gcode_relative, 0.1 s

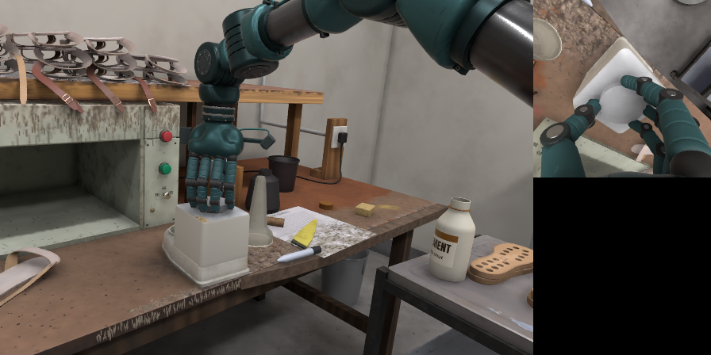R 572 467 146, -4 0 -100, -100 6 4, 54, tips 0 -37 144, 35 7 146, 12 35 147, -12 36 147, -35 16 146. Camera -178 375 383, 97 -1 -24, 1 -100 8

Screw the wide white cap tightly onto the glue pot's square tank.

G91 G1 X-0.2 Y-0.2 Z-2.3 A-0.1 B0.0 C-11.2 S39.4
